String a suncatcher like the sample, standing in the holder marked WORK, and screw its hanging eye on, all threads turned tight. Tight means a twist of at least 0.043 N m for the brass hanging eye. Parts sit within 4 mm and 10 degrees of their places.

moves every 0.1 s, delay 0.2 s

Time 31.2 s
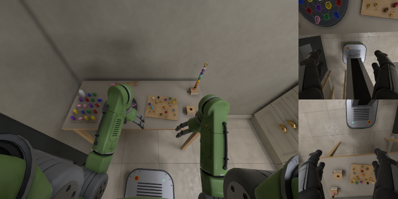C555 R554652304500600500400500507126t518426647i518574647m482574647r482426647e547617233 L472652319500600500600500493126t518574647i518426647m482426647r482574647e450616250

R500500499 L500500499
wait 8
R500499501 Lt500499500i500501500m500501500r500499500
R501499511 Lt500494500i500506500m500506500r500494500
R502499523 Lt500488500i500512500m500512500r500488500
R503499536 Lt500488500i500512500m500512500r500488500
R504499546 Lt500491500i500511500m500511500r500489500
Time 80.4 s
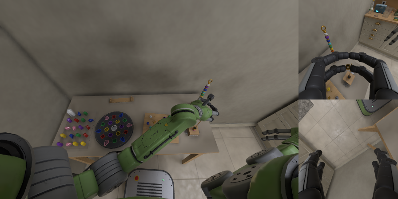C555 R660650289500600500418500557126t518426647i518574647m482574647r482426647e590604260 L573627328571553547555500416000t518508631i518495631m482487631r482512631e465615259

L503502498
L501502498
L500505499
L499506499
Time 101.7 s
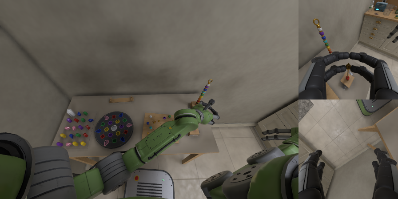C555 R660650289500600500418500557126t518426647i518574647m482574647r482426647e590603259 L577640328571553546555500416000t518508630i518495630m482488631r482513631e467620259

L499551499
L498552499
L498546499
L498539499
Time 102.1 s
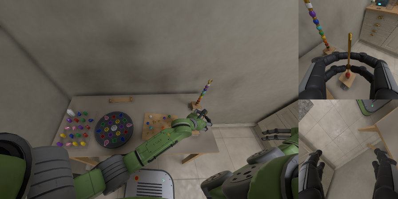C555 R660650289500600500418500557126t518426647i518574647m482574647r482426647e590603259 L577659328571553546555500416000t518508630i518495630m482488631r482513631e466625259

L499527499
L499517499
L499507499
hold
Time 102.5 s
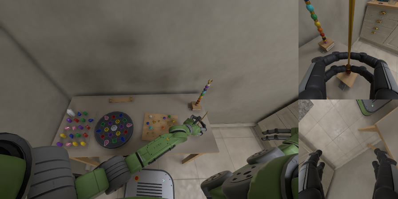C555 R660650289500600500418500557126t518426647i518574647m482574647r482426647e590603259 L577674328571553547555500416000t518508630i518495630m482488631r482513631e467629259

hold
Lt500501500i500500499m500502499r500498499
Lt500506500i500493500m500497499r500502499
Lt500511502i500486501m500492500r500507500
Lt500512501i500484501m500490500r500508500
Lt500508500
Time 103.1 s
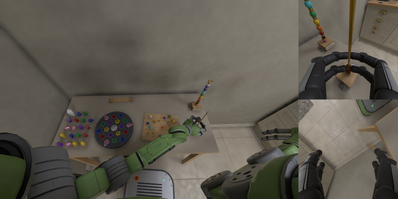C555 R660650289500600500418500557126t518426647i518574647m482574647r482426647e590603259 L577675328571553547555500416003t518512630i518492630m482488630r482513630e467630259

Lr500504500
hold
hold
hold
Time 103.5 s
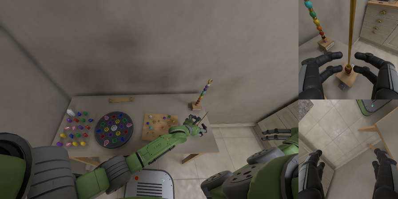C555 R660650289500600500418500557126t518426647i518574647m482574647r482426647e590603259 L577675328571553547555500416027t518521631i518479631m482479631r482521631e467630259

hold
L494498496
L487497491
L479496487500501500500
L474496485500503500500
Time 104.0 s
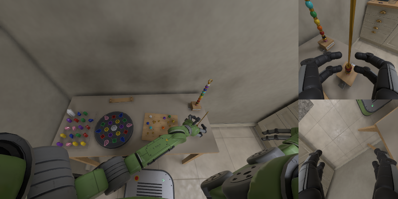C555 R660650289500600500418500557126t518426647i518574647m482574647r482426647e590603259 L574675326571553546555500416028t518522631i518478631m482478631r482522631e464630257

L472498490500507500500
L472501497500513500500
L472504503500517500500
L471505506500518500500
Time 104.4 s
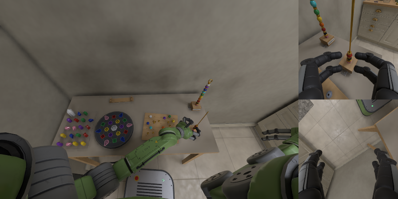C555 R660650289500600500418500557126t518426647i518574647m482574647r482426647e590603260 L563674322575553538545500411028t518522631i518478631m482478631r482522631e454630253

L471504507500518500500
L472503507500519500500
L474504507500519500500
L474504506500518500500
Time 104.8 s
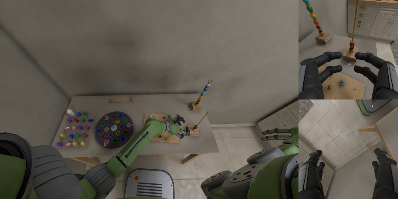C555 R660650289500600500418500557126t518426647i518574647m482574647r482426647e590603259 L551676325583554517519500402028t518522631i518478631m482478631r482522631e452632253

L474505506500518500500
L474504507499518500500
L473504507499518500500
L473505506500519501500
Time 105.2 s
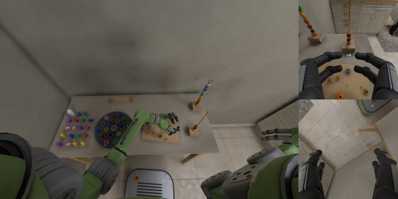C555 R660650289500600500418500557126t518426647i518574647m482574647r482426647e590603259 L540678327585553494493500400028t518522631i518478631m482478631r482522631e455633262

L476507506500517501500
L480511505500514501500
L486514503500510501500
L492516501
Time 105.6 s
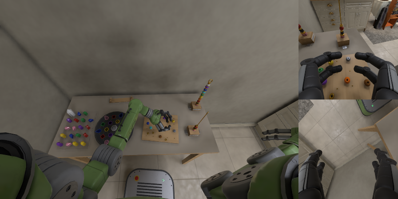C555 R660650289500600500418500557126t518426647i518574647m482574647r482426647e590603259 L530681329581553475471501404028t518522631i518478631m482478631r482522631e456631271

L497513499
L499506499500500500500
hold
L499500499
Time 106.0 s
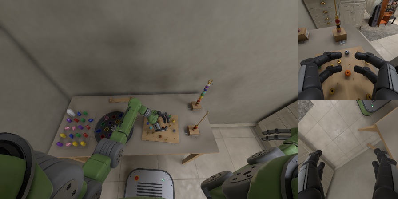C555 R660650288500600500418500557126t518426647i518574647m482574647r482426647e590603259 L528687330579553470464500407028t518522631i518478631m482478631r482522631e457631277

hold
L499504499
L499512499
L499518499
L499520500
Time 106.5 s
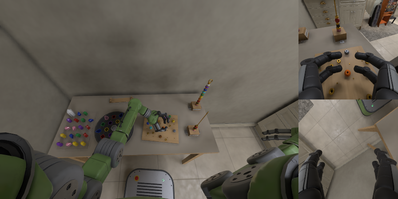C555 R660650289500600500418500557126t518426647i518574647m482574647r482426647e590603259 L528688330579553470464500407028t518522631i518478631m482478631r482522631e457631278

L499517500
L499512499
L499507498
L499502499500500500500
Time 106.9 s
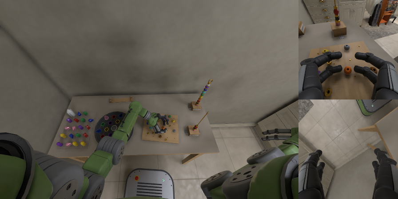C555 R660650289500600500418500557126t518426647i518574647m482574647r482426647e590603259 L528696330579553470464500407028t518522631i518478631m482478631r482522631e458633280

hold
hold
Lt500494500i500505500m500505500r500495500
hold
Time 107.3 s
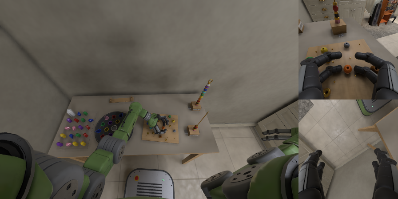C555 R660650289500600500418500557126t518426647i518574647m482574647r482426647e590603259 L528698330579553470464500407028t518522631i518478631m482478631r482522631e458633281

Li500505500m500505500r500495500
Lt500500499i500502499m500502499r500498499
Lt500499498i500505497m500505497r500496497
Lt500497498i500507496m500508496r500493496
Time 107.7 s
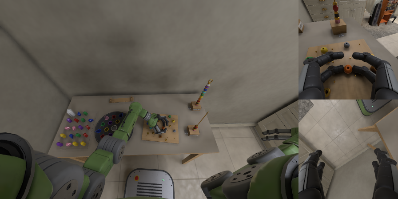C555 R660650289500600500418500557126t518426647i518574647m482574647r482426647e590603259 L528698330579553470464500407017t518516631i518483631m482482631r482517631e458633281

Lt500496498m500508496
Lt500496499i500505498m500508497r500493498
Lm500507497
Lt500503503i500495504m500500501r500499502
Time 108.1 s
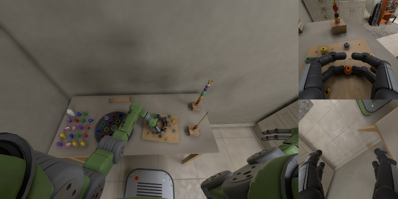C555 R660650289500600500418500557126t518426647i518574647m482574647r482426647e590603259 L528698330579553470464500407007t518513628i518489627m482484630r482516629e458633281

hold
Li500494503m500500501
hold
Li500499500
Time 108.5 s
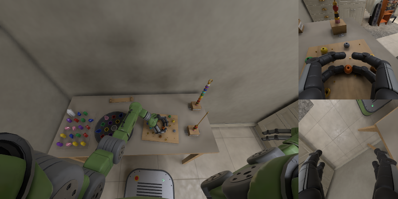C555 R660650289500600500418500557126t518426647i518574647m482574647r482426647e590603259 L528698330579553470464500407014t518515631i518485631m482483631r482517631e458633281

Lm500502500
L499494499m500502499r500498499
L499485499m500503499
L501473499r500497499
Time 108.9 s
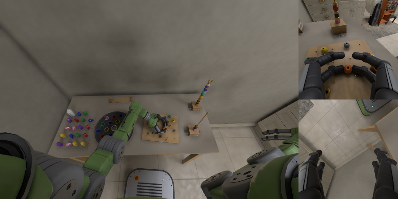C555 R660650289500600500418500557126t518426647i518574647m482574647r482426647e590603259 L528698330579553470464500407016t518516631i518484631m482483632r482517631e458633281

L505463498500499500500m500503498
L512457496500494500500m500503498r500497499
L519455495500487500500
Re501499501 L524454494500482500500m500503498e495500466
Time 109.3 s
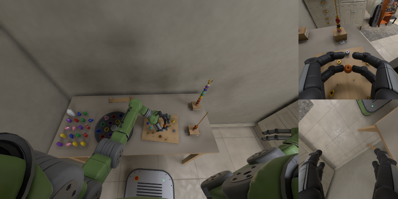C555 R660650288500600500418500557126t518426647i518574647m482574647r482426647e590603259 L530682329580554473468500405016t518516631i518484631m482483631r482516631e457631274

L528454493500481499500r500497498
L529455492500481499500m500504498
L529455493500481499500r500496498
L529455494500481499500
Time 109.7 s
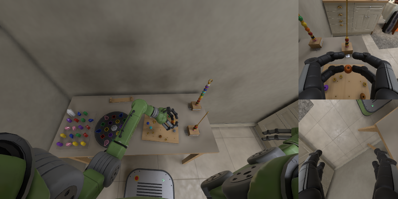C555 R660650289500600500418500557126t518426647i518574647m482574647r482426647e590603259 L543663327584554496496500400016t518516631i518484631m482484631r482516631e455629261

L529455493500481499500
L529455492500481499500
L529455492500480499500
L528456493500481499500
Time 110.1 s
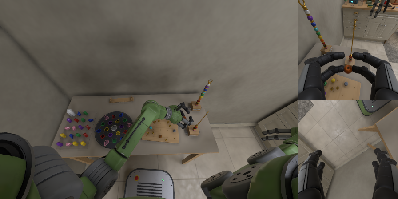C555 R660650289500600500418500557126t518426647i518574647m482574647r482426647e590603259 L556643325582554520524500403016t518516631i518484631m482484631r482516631e455625255

L528456494501481499500m500505498
L525467496500484500500
L520482499500488500500r500496498
L514496502500493500500
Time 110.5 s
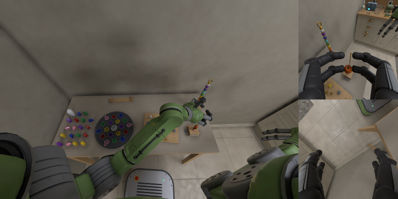C555 R660650289500600500418500557126t518426647i518574647m482574647r482426647e590603260 L568626324574553541549500413016t518516631i518484631m482484631r482516631e462619257

L508505503
L503506502
L500503500r500495498
hold
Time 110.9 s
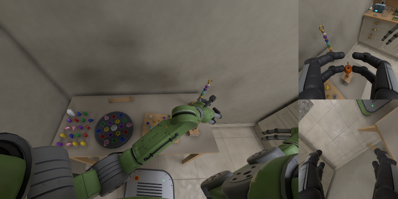C555 R660650289500600500418500557126t518426647i518574647m482574647r482426647e590603259 L573626325571554546554500416016t518516631i518484631m482484631r482516631e465619258

hold
L500499500
L504499503m500505498
L509499506501500499500
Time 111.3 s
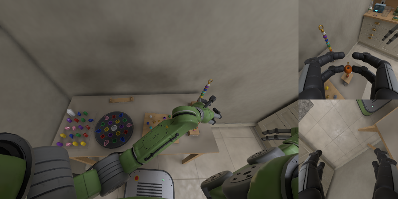C555 R660650289500600500418500557126t518426647i518574647m482574647r482426647e590603259 L573627325571554546554500416016t518516631i518484631m482484631r482516631e466619258

L510501506
L508501505m500506498
L505502503
L502503501
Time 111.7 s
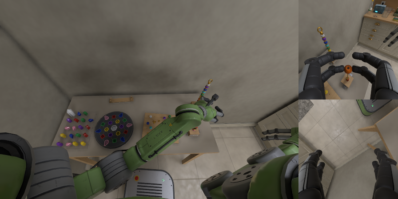C555 R660650289500600500418500557126t518426647i518574647m482574647r482426647e590603259 L577627327571553546554500416016t518516631i518484631m482484631r482516631e469618260

L499504499
L498506499
L499510499
L499514499r500494498
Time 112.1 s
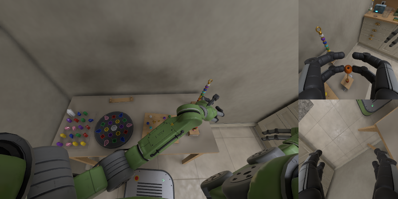C555 R660650289500600500418500557126t518426647i518574647m482574647r482426647e590603259 L578629328571553546554500416016t518516631i518484631m482484631r482516631e470619261

L499521499
L499528500
L499538499
L499545499
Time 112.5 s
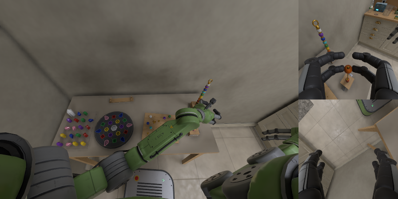C555 R660650289500600500418500557126t518426647i518574647m482574647r482426647e590603259 L578639328571553546554500416016t518516631i518484631m482484631r482516631e469622260

L499549499
L498549499
L498545499
L499537499
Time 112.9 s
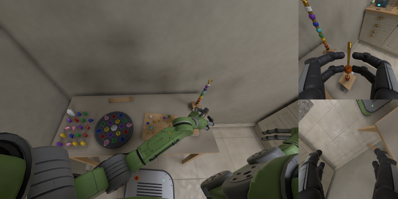C555 R660650289500600500418500557126t518426647i518574647m482574647r482426647e590603259 L578660328571553546554500416016t518516631i518484631m482484631r482516631e467627259

L499526499m500506497
L499515499
L498507499
hold
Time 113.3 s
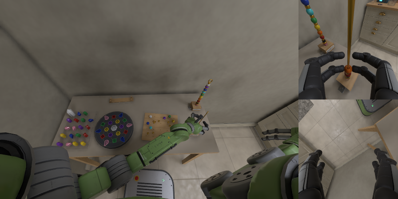C555 R660650289500600500418500557126t518426647i518574647m482574647r482426647e590603259 L578672329571553546554500416016t518516631i518484631m482484631r482516631e468630260

Lr500494497
hold
hold
hold
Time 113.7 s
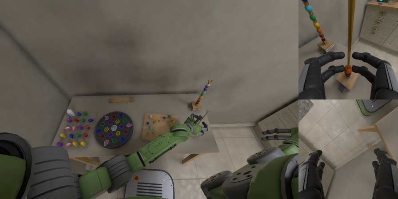C555 R660650289500600500418500557126t518426647i518574647m482574647r482426647e590603259 L578673329571553546554500416016t518516631i518484631m482484631r482516631e468631260

Lt500503499i500497500m500503497r500497497
Lt500504500i500495500m500500497r500499498
Lt500504500r500500498
Lt500502500m500499498r500501499
Li500499500m500499499r500501499
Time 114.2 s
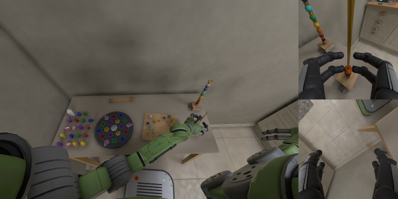C555 R660650289500600500418500557126t518426647i518574647m482574647r482426647e590603259 L578673329571553546554500416023t518519631i518481631m482483629r482517629e468631260

Lm500499500r500502500
L498499498m500499501
L491498493m500498502r500502501
L482496488t500498500i500502500m500500502r500500502
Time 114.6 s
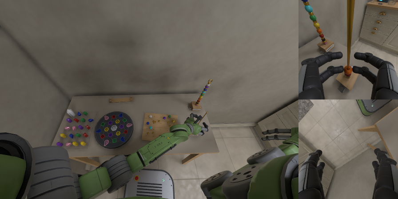C555 R660650289500600500418500557126t518426647i518574647m482574647r482426647e590603259 L578673328571553546554500416025t518520631i518480631m482482628r482518629e467631260

L471496485t500497499i500503499m500501500r500499500
L463497485500499500500t500498500i500502500m500501501r500499501
L455501489t500498499i500503499m500502499r500498499
L450504495t500500501i500500501m500500501r500500501
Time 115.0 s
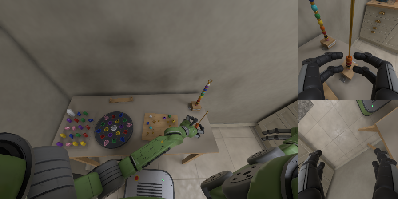C555 R660650289500600500418500557126t518426647i518574647m482574647r482426647e590603259 L569672324571553546554500416021t518518630i518481630m482482630r482518630e460631255

L448507499
L447507501500499500500
L447507501
L447507501501499500500
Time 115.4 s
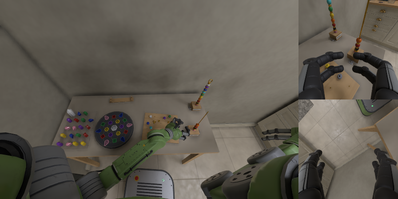C555 R660650289500600500418500557126t518426647i518574647m482574647r482426647e590603259 L545674322571553547555500417020t518518631i518482631m482482631r482518631e443631243

L446508500
L446508500500498500500
L447508501
L448509501
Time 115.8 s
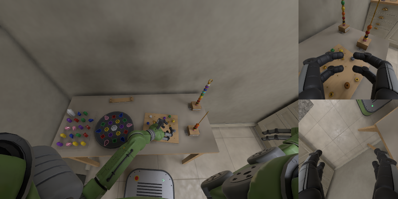C555 R660650289500600500418500557126t518426647i518574647m482574647r482426647e590603260 L525677323570553547556500417020t518518631i518482631m482482631r482518631e437630233

L453512500
L461515500500499500500
L476518500
L490518500
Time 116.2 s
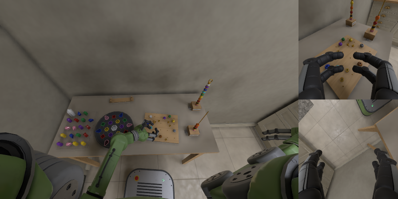C555 R660650289500600500418500557126t518426647i518574647m482574647r482426647e591603260 L504681323570553548557500418020t518518631i518482631m482482631r482518631e441630221

L496512500
hold
hold
hold
